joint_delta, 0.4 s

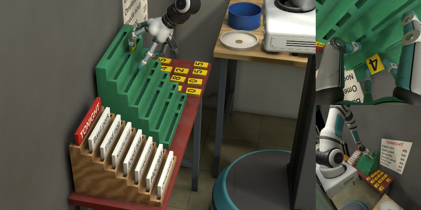R joints -23 26 128 58 -23 -32, 594 140 267, 66 -8 -75, 74 -9 67, 65, tips 0 -38 145, 97 -32 141, 26 32 146, -26 33 146, -98 -32 141. Torso joints 780. Base. Camera 287 1773 1191, 12 -81 -58, -99 -14 -1

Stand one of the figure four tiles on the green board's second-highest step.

R500500500500500500501t500497501i515495488m497501500r503500501l485495489 B500500500
